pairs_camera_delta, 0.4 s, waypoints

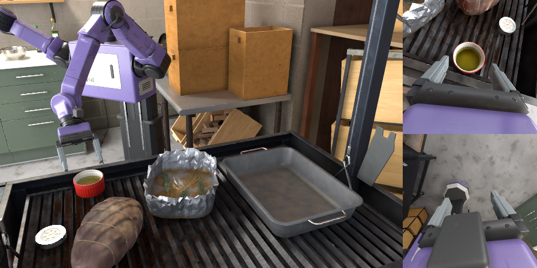R -929 -259 1184, 2 91 41, -91 -16 39, 94. L -367 90 1019, 35 91 -24, -87 22 -44, 94. Camera 578, -2 -91 -41

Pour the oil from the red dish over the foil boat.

R: position x=+0 y=+0 z=+0 | L: position x=+20 y=+48 z=-12
